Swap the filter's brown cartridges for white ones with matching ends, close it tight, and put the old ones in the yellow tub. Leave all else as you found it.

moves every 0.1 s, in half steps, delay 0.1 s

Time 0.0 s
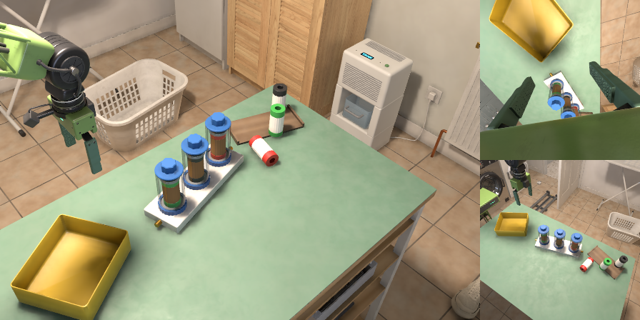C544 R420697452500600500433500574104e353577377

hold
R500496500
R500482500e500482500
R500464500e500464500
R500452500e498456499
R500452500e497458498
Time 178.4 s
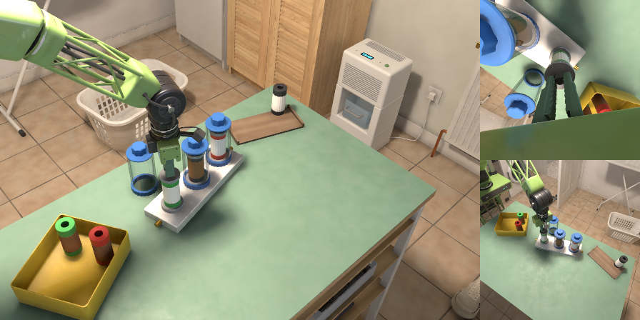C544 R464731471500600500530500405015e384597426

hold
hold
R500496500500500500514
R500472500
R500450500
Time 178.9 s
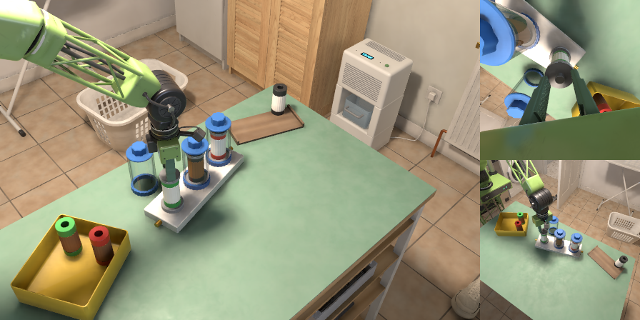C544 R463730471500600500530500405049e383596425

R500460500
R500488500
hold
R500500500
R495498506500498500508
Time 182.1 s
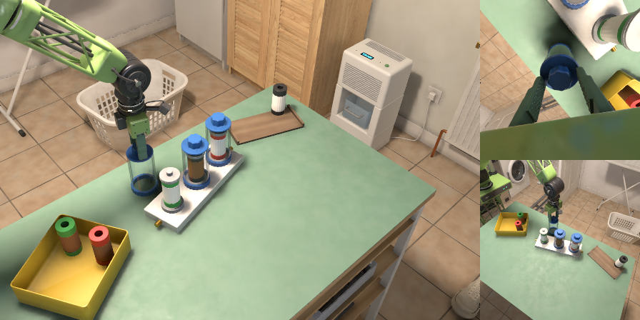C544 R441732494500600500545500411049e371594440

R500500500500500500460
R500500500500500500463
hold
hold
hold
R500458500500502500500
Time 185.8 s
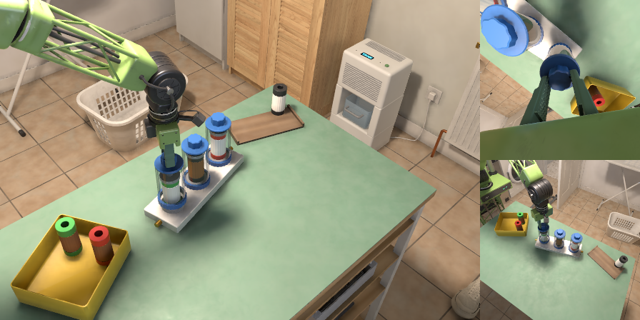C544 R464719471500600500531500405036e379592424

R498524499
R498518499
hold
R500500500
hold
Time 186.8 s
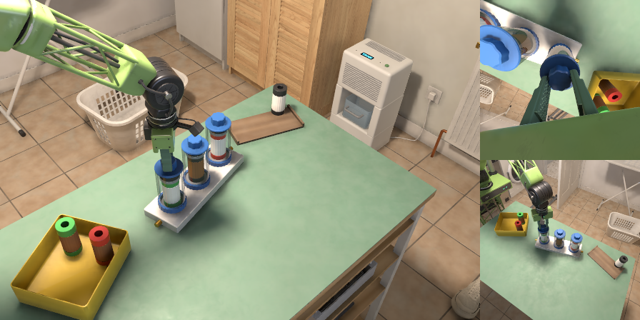C544 R463722471501600500491500400036e380593424

R500500500502578501500
R500500500503578499500
R500500500503578499500
R500500500503578499500
R500500500504578500500
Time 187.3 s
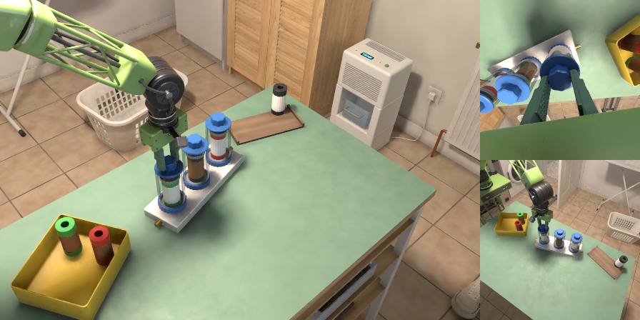C544 R464722471501600499425500434036e380593425

R500500500504578500500
R500500500504578497500
R500500500504578497500
R499500497504578497500
R499500497504578497500
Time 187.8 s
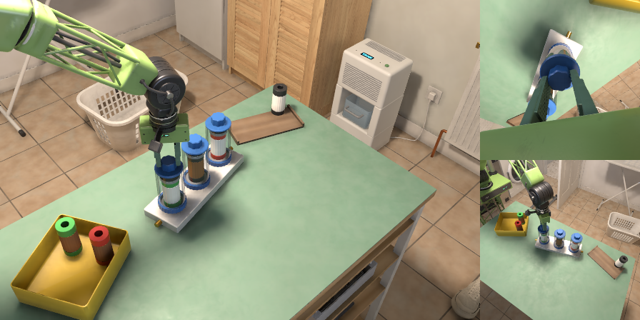C544 R464722471501600499400501503036e380593425

R499500497501578498500
R498500499501578498500
R498500499501578498500
R498500499501578498500
R498500499501578498500
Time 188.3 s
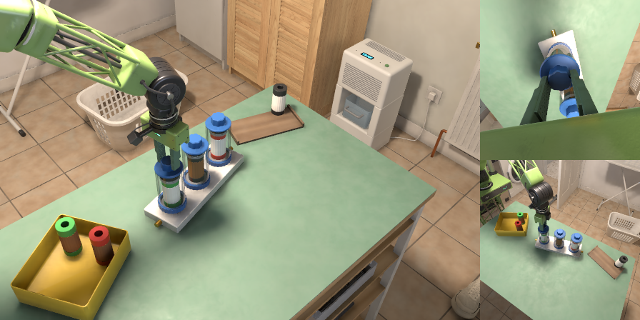C544 R464722471501600500429501570036e381593424

R498500499501578498500
R498500499501578498500
R498500499501580498500
R496500498501580498500
R496500498501578498500
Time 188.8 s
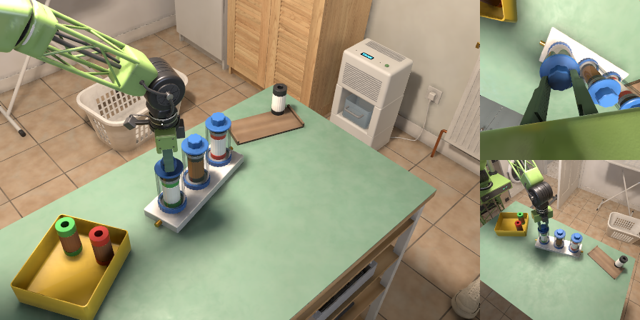C544 R464722471502600500505500600036e380593424

R496500500502578501500
R497500501502578501500
R497500501502578501500
R497500501504578502500
R497500501504578500500
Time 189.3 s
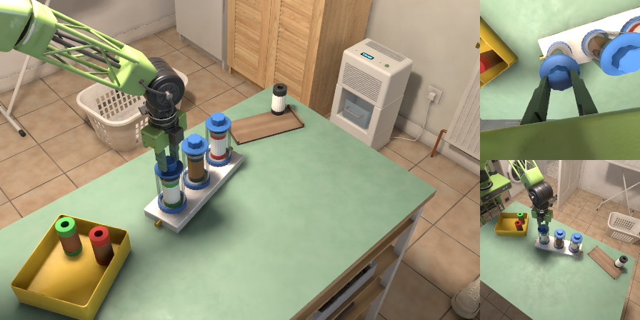C544 R464723471501600499566500575036e380593425

R497500501504578500500
R497500501504578500500
R497500501504578500500
R499500502504578497500
R499500502504578497500
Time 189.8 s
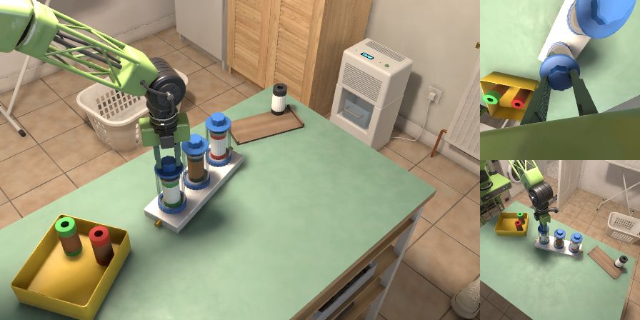C544 R464723471500600499600500509036e381594425

R499500502504578497500
R499500502504578497500
R499500502502578496500
R499500502502578496500
R499500502502572496513
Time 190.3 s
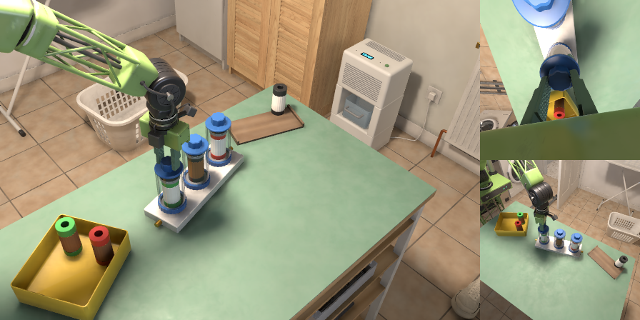C544 R463723471500600500579500438036e381594424

R500500500502544496500
R500500500501516498500
hold
R502502501500494500500
R500500500500464500500
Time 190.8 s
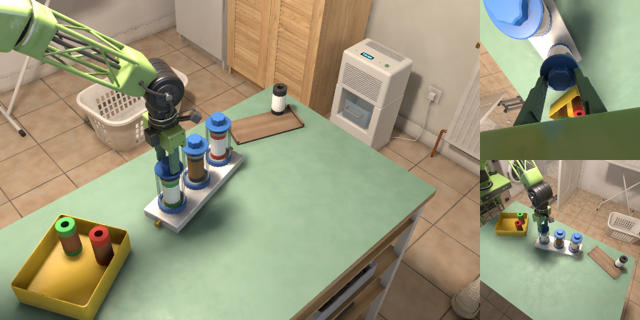C544 R463723471501600500566499425049e380593424

R500500500498434499500
R500500500498422499500
R500500500500420500500
R500500500500420500500
R500500500498420499500
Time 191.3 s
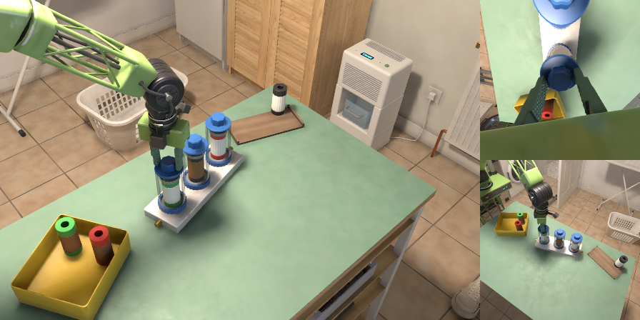C544 R464723471501600500599499486049e380593424

R500500500498420499500
R500500500500422500500
R500500500499422502500
R500500500497420501500
R500500500498420499500
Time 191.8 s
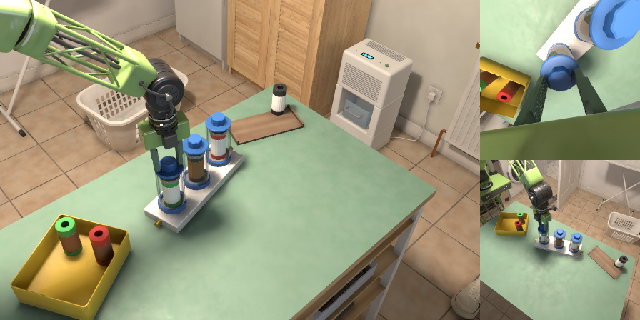C544 R464723471501600500581499559049e380593424

R500498500500420500500
R500500500500420500500
R500502500498420499500
R500500500498420499500
R500500500498422499500
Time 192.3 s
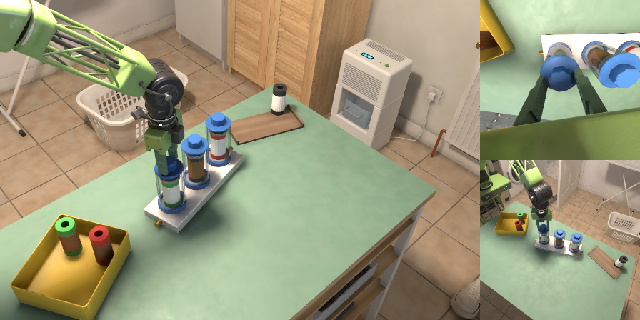C544 R464723471502600500509500600049e380593424

R500500500499422502500
R500500500499420502500
R500500500498420499500
R500500500498420499500
R500500500500420500500
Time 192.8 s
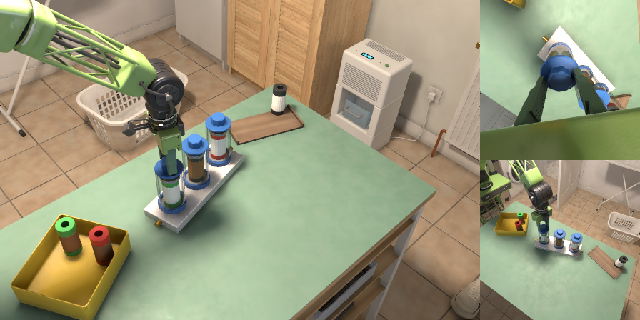C544 R463723471502600500444501583049e380593424

R500502500500420500500
R498498499498422499500
R500498500498422499500
R502500501498420499500
R500500500498420499500
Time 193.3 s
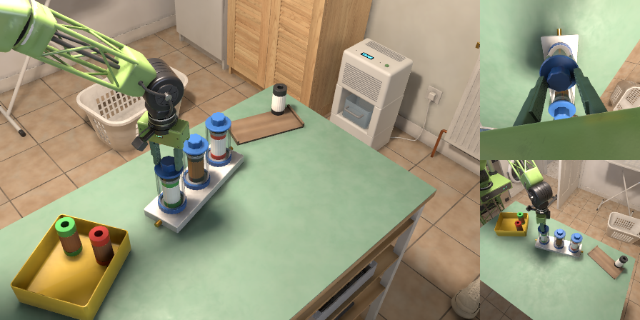C544 R464723471502600500401502512049e380593424

R500500500497420501500
R500500500499420502500
R500500500500420500500
R500500500498426499500
R500500500498456499500
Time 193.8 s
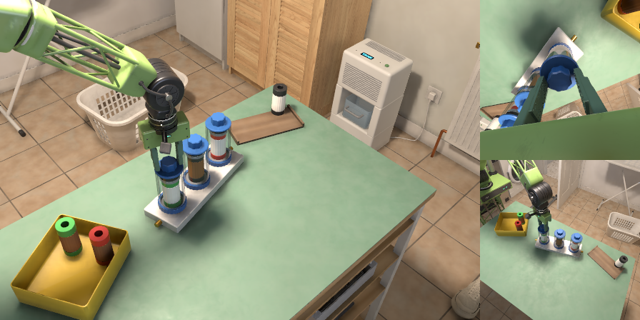C544 R464723471502600500417501444049e380593424

R500502500500486500500
hold
R500500500500500500481
hold
hold
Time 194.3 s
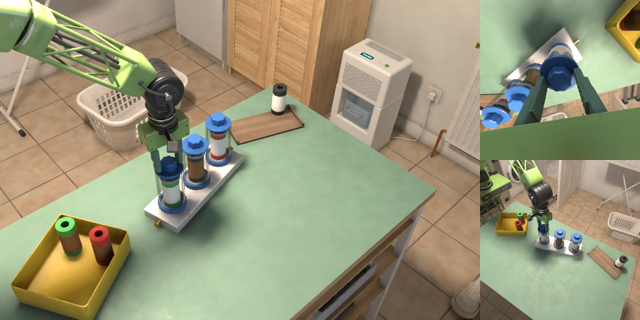C544 R463723471502600500419501442041e380593424

hold
hold
hold
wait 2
R498500499500534500500
R498500499502568501490
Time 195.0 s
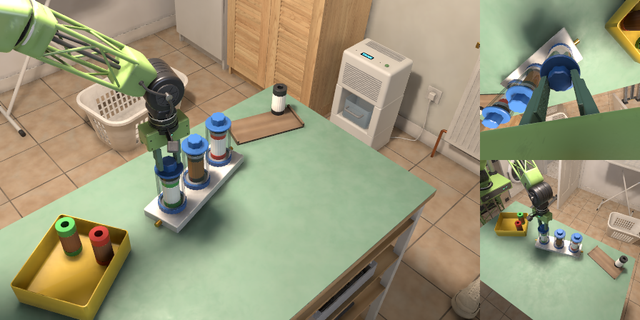C544 R464723471501600500410501457038e380593425

R498500499502580501500
R498500499502582501500
R498500499502582501500
R498500499502580501500
R498500499502580501500
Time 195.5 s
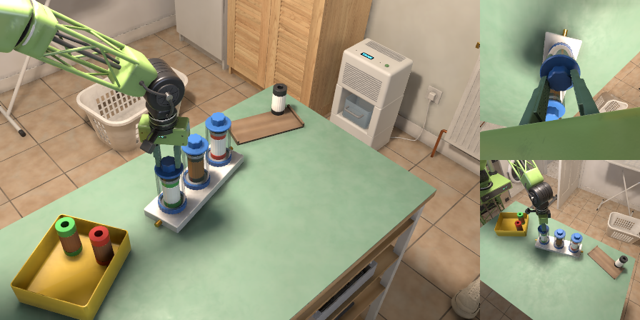C544 R464723471501600500403501525037e380593425

R498500499503582499500
R498500499503582499500
R498500499502580501500
R498500499502580501500
R498500499502582501500
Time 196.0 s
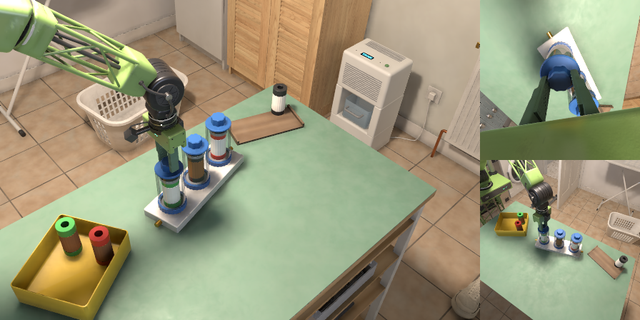C544 R464723471502600499447502585037e380593425

R497500501504582502500
R497500501504582500500
R497500501504580500500
R497500501504580500500
R497500501504582500500
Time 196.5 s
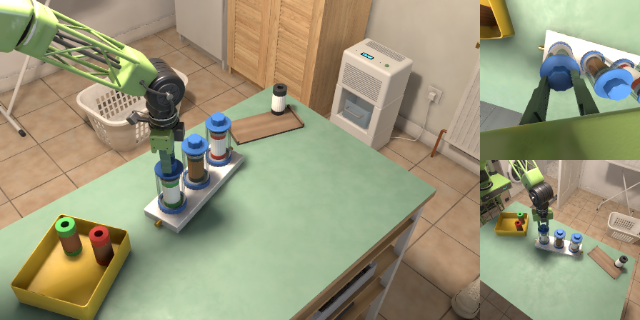C544 R464723471501600498522501598037e381594425

R497500501504582500500
R499500502505580498500
R499500502504580497500
R499500502504582497500
R499500502504582497500
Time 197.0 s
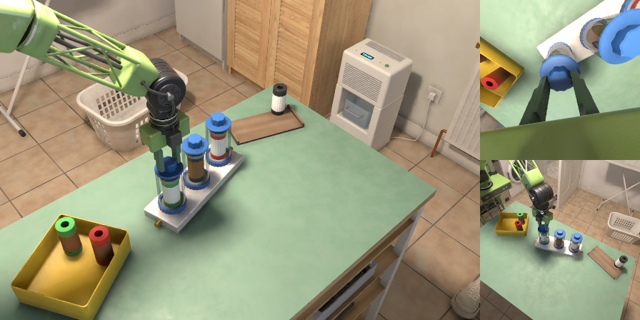C544 R464723471500600499588500548037e381594425

R499500502504582497500
R499500502504580497500
R499500502502580496500
R500500500502582496500
R500500500502582496500
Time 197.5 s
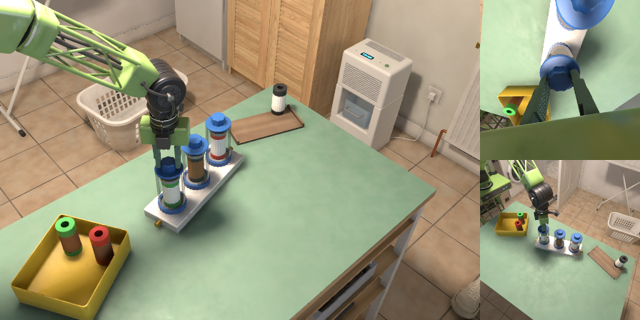C544 R464723471500600500596500473037e381594425

R499500502502582496500
R499500502501580498500
R500500500501574498511
R500500500501548498500
hold
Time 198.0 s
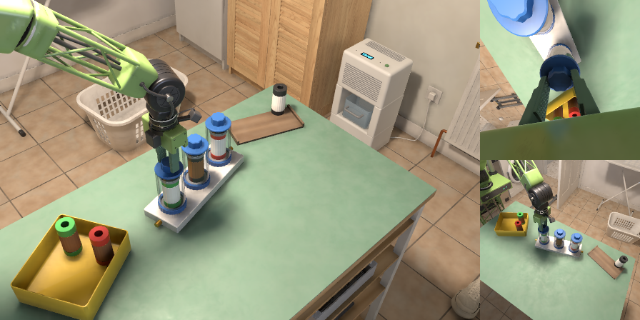C544 R464723471501600500566499425048e381594424

hold
R500500500500494500500
R500498500498466499500
R500500500498436499500
R499500502500422500500
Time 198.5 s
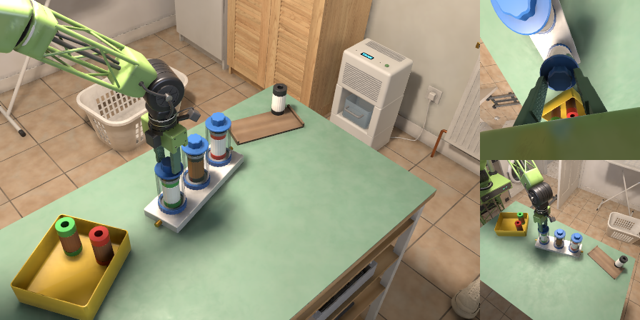C544 R463723471502600500582499443048e380593425

R500500500500420500500
R500500500498420499500
R500500500498420499500
R500500500497420501500
R500500500497422501500
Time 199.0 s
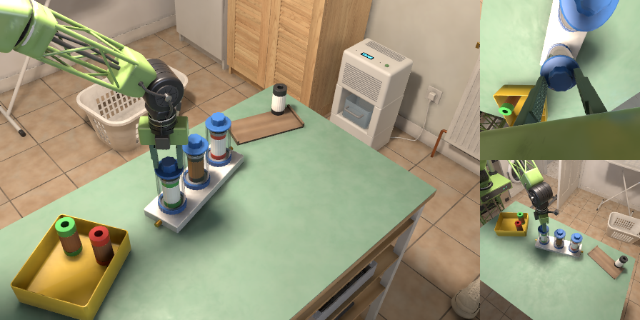C544 R463723471502600500599499517048e380593425

R500500500500422500500
R500500500500420500500
R501500498500420500500
R500502500498420499500
R500500500498420499500
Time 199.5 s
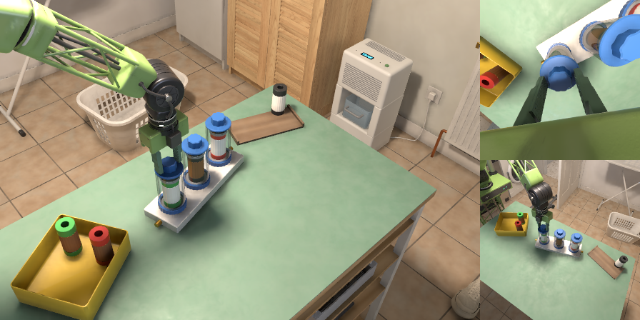C544 R464724471502600500559499581048e380593424

R499498502497420501500
R500500500497420501500
R500500500500420500500
R500500500500422500500
R500500500498422499500
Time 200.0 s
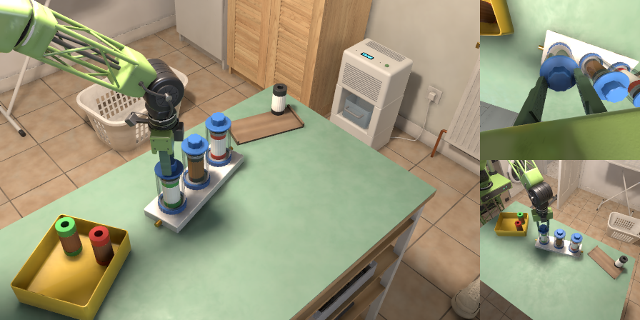C544 R464723471502600500479500598048e380593424

R500500500498420499500
R500500500499420502500
R500500500499420502500
R500502500498420499500
R498500499498420499500
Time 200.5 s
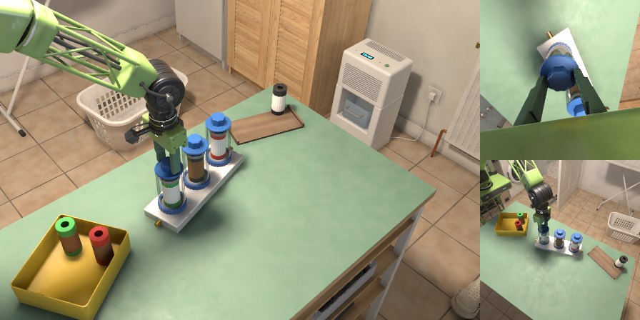C544 R463723471501600500421501561048e380593425

R500500500498422499500
R502500501500422500500
R500498500500420500500
R500500500498420499500
R500500500498420499500
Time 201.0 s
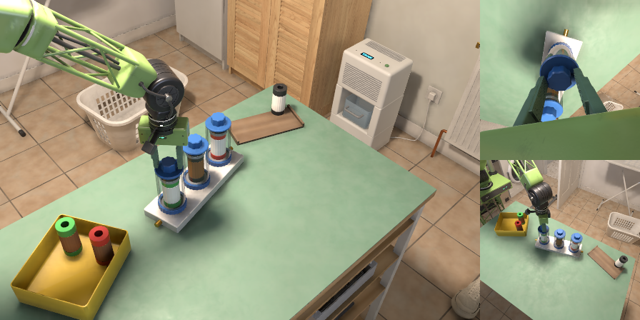C544 R463723471502600500402502482048e380593424

R500500500497420501500
R500500500497426501500
R500500500500454500500
hold
hold
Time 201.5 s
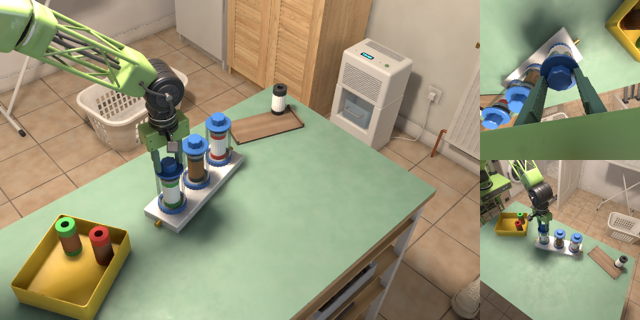C544 R464723471501600500419501442048e380593424

R499502502500502500481
hold
R500500500500500500500
hold
hold
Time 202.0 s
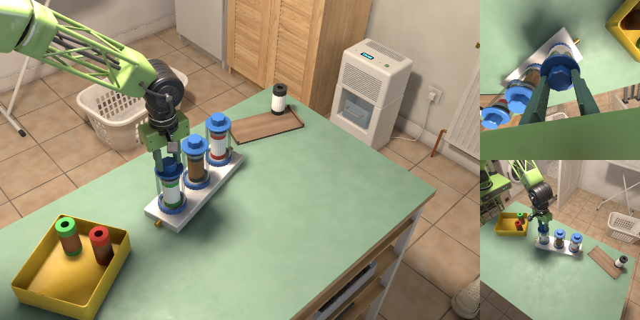C544 R464724471501600500418501442038e381593425

hold
R500498500500534500500
R500498500500568500500
R498498499502580501500
R498500499502580501500
R498500499502580501500
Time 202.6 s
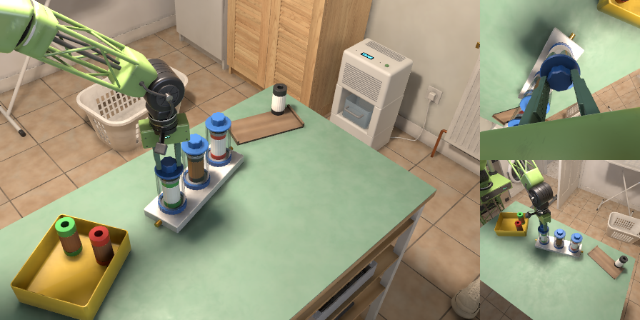C544 R464724471501600500401501488038e381594425

R498500499502580501500
R498500499503580499500
R498500499503578499500
R498498499502578501500
R498498499502580501500
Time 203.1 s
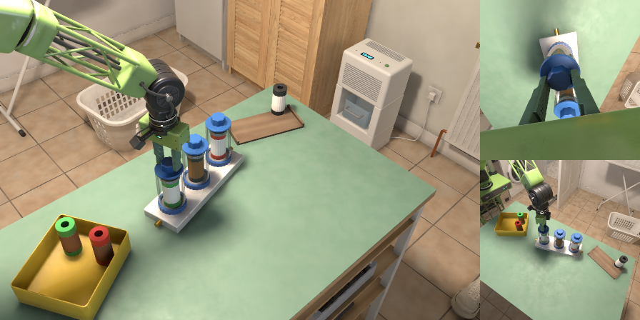C544 R464724471502600500420501560038e381594425

R498498499502580501500
R498498499502580501500
R497498501503580499500
R497498501503580499500
R497500501504580500500
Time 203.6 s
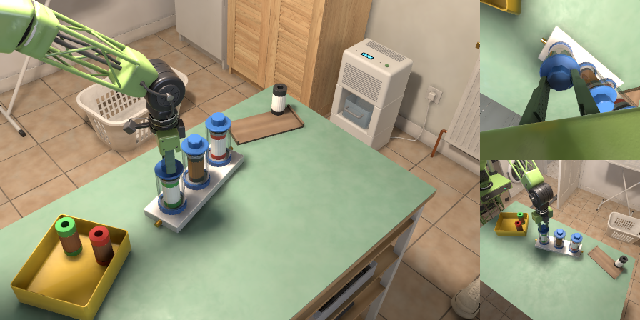C544 R464724471502600499484501599038e381594425

R497500501504580500500
R497500501504580500500
R497500501504580500500
R496500503504580500500
R496498503505578498500
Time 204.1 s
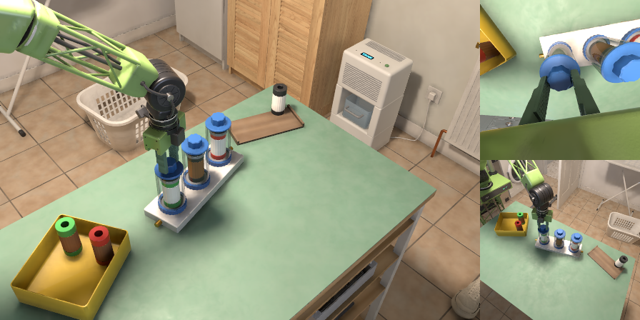C544 R464724471501600498564501577038e381594425

R496498503505578498500
R498498504504580497500
R498498504504580497500
R499498502504580497500
R499498502504580497500
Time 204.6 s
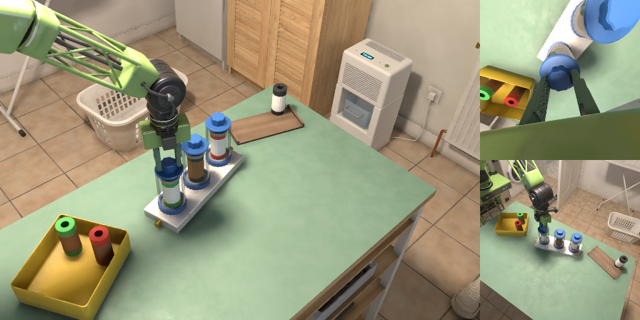C544 R464724471500600499598500519038e381594425

R498498504504580497500
R498498504502580496500
R498498504502580496500
R501498503502580496500
R501498503502574496510
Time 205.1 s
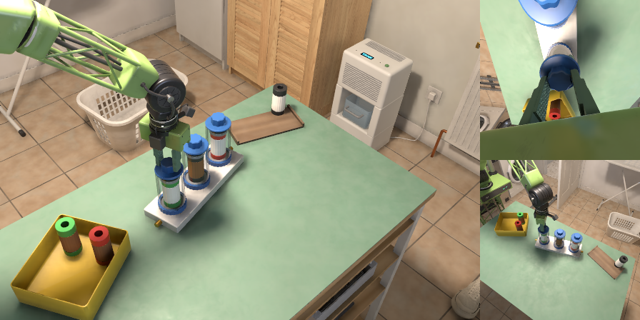C544 R463724471500600500583500445038e381594425

R501498503502544496500
R499500502501514498500
hold
R500500500500494500500
R500500500500466500500
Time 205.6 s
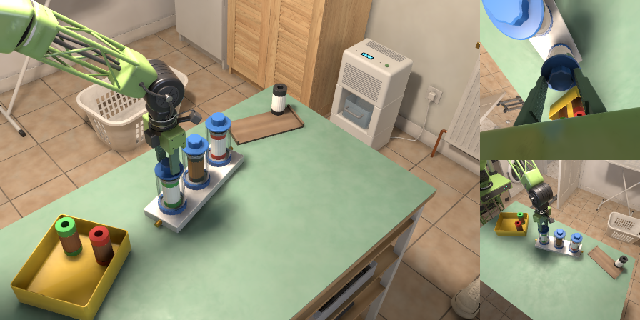C544 R463724471501600500565499424048e381594425

R500500500498436499500
R500500500498422499500
R500500500500420500500
R501500498500420500500
R500500500498420499500
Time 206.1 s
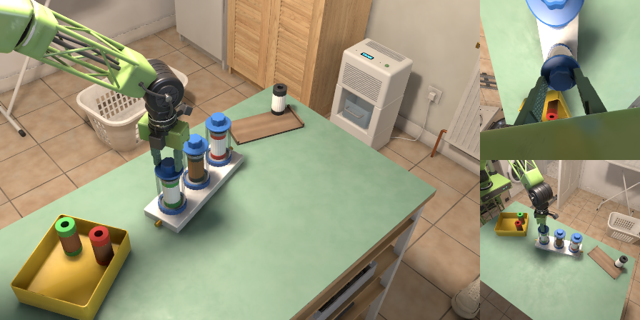C544 R463724471501600500598499478048e381594425

R500500500498420499500
R500500500498420499500
R500500500499420502500
R500498500499422502500
R502502501498422499500
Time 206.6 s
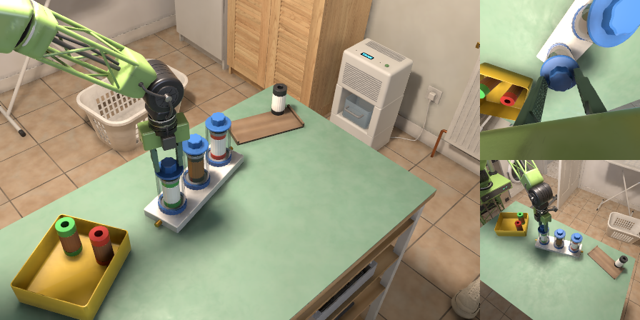C544 R463724471501600500585499553048e381594425

R500500500498420499500
R500500500500420500500
R500500500500420500500
R500500500498420499500
R500500500498420499500
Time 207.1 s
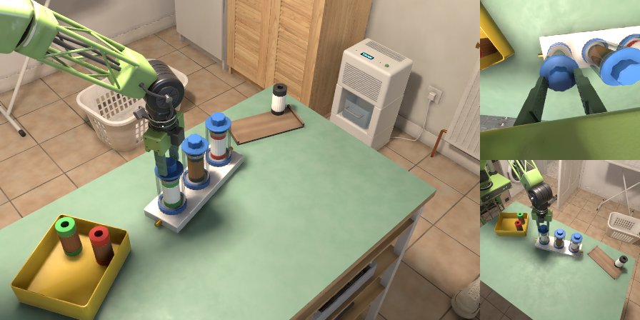C544 R464724471502600500524499597048e381594425

R500500500497420501500
R500500500497422501500
R500500500500422500500
R500500500500420500500
R500500500498420499500
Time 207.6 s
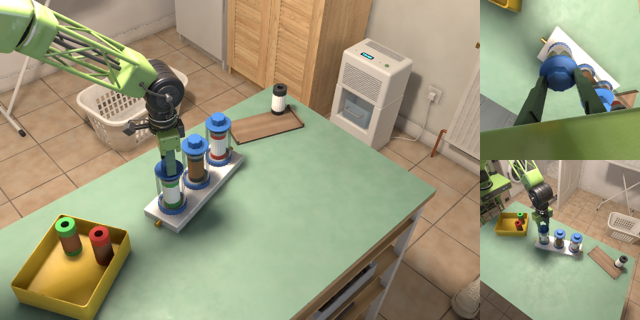C544 R464724471501600500450501587048e381594425

R499500502498420499500
R498500499499420502500
R500500500499420502500
R502502501498420499500
R500500500498422499500
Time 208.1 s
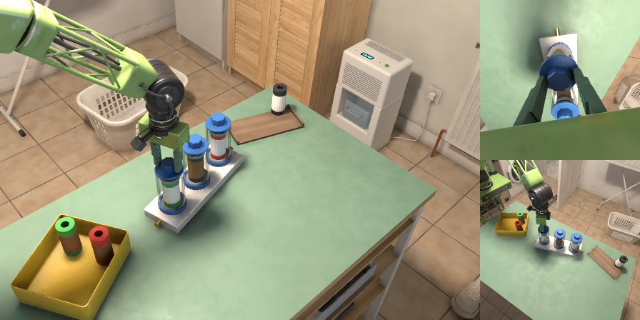C544 R464724471501600500404501527048e381594425

R498498499500422500500
R500500500500420500500
R500500500498420499500
R500500500498426499500
R500500500500454500500
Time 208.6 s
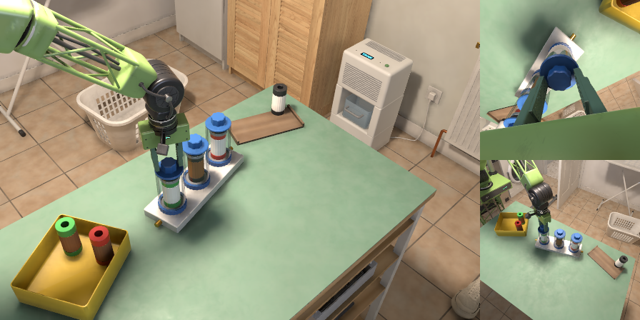C544 R463724471501600500412501453048e381594425

hold
hold
R500500500500500500481
hold
hold
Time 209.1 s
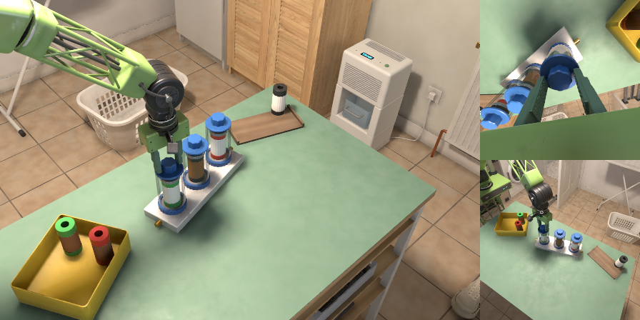C544 R464724471501600500419501442038e381594425

hold
hold
hold
R500500500500536500500
R500500500500570500500
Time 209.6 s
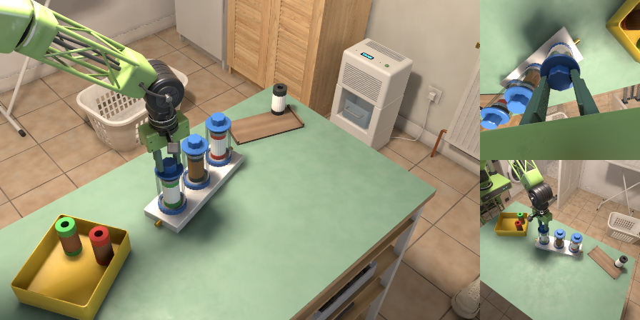C544 R464724471501600500413501451037e381594425

R500500500500578500500
R498500499502578501500
R498500499502580501500
R498500499502580501500
R498500499503580499500
